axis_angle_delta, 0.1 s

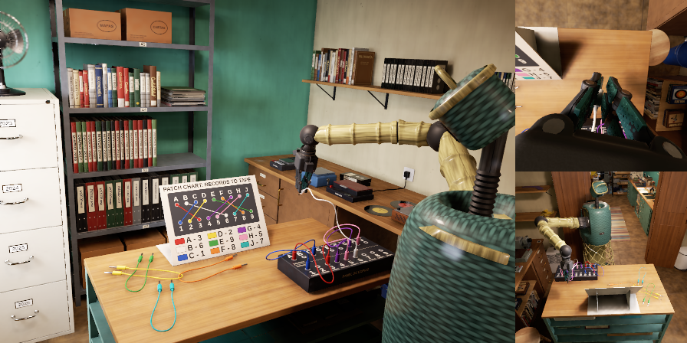R 841 -495 1060, 19 -12 -97, -55 -84 0, 13. Camera -149 907 1575, 64 -72 -26, -74 -67 5

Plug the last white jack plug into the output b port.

position: -1.9 3.9 0.9; rotation: 0.39 0.66 0.64 13.2; gripper: 0.0
